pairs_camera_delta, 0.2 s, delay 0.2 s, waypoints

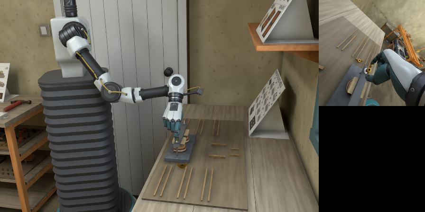R 76 122 1346, 4 94 33, -23 33 -92, 22, tips 15 21 125, 15 72 125, 7 45 63, -10 42 56, -22 42 51. Base. Camera 1486, -4 -95 -32

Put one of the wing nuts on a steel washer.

position x=-1 y=+2 z=+1 rotation rx=-0.1 ry=-0.1 rz=+0.0 grip=-15 thumb thumb_x=+0 thumb_y=+9 thumb_z=-2 index index_x=+1 index_y=-9 index_z=-2 middle middle_x=+0 middle_y=+0 middle_z=+0 ring ring_x=+0 ring_y=+0 ring_z=+0 little little_x=+1 little_y=+0 little_z=+1 | base forward=+0 left=+0 turn_left=+0.0
